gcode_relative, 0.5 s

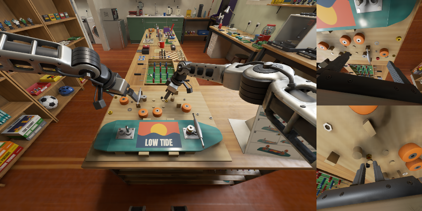R 621 -55 53, 15 34 -93, -91 41 0, 23. L 479 151 170, 45 -14 -88, 31 95 0, 110. Base. Head 0 45. Camera 121 0 470, 71 0 -71, 0 -100 0

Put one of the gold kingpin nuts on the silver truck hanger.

T1 G91 G1 X-0.6 Y4.9 Z-26.2 A0.1 B0.1 C1.5 S22.7
